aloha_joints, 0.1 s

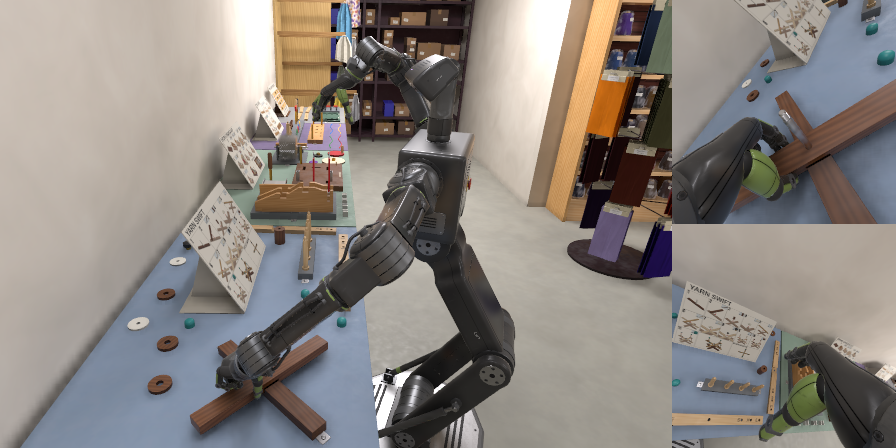R joints 141 32 -86 110 -75 96 -100, 354 -67 513, 0 0 -100, 100 0 0, 96, tips 15 -12 123, 21 106 124, 4 106 125, -13 107 122, -28 104 102. L joints 66 95 -110 76 161 -41 -89, 302 569 34, -4 -12 -99, -91 42 -2, 34, tips 15 -22 124, 23 -71 126, 6 -71 125, -10 -38 82, -21 -44 76. Torso joints 460. Base. Camera -125 1184 772, 32 -85 -42, -94 -35 1
[1.148, 1.664, -1.918, 1.335, 2.810, -0.711, -1.553, 0.35, 0.015, -0.022, 0.124, 0.023, -0.071, 0.126, 0.006, -0.071, 0.125, -0.010, -0.038, 0.082, -0.021, -0.044, 0.076, 2.462, 0.550, -1.506, 1.927, -1.305, 1.676, -1.744, 1.00, 0.015, -0.012, 0.123, 0.021, 0.106, 0.124, 0.004, 0.106, 0.125, -0.013, 0.107, 0.122, -0.028, 0.104, 0.102, 0.460, 0.000, 0.000, 0.000]

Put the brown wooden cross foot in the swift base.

[1.146, 1.655, -1.929, 1.318, 2.838, -0.718, -1.568, 0.22, 0.015, -0.029, 0.124, 0.024, -0.069, 0.125, 0.006, -0.070, 0.125, -0.010, -0.041, 0.066, -0.021, -0.039, 0.060, 2.462, 0.550, -1.506, 1.926, -1.305, 1.676, -1.744, 1.00, 0.015, -0.012, 0.123, 0.021, 0.106, 0.124, 0.004, 0.106, 0.125, -0.013, 0.107, 0.122, -0.028, 0.104, 0.102, 0.460, 0.000, 0.000, 0.000]
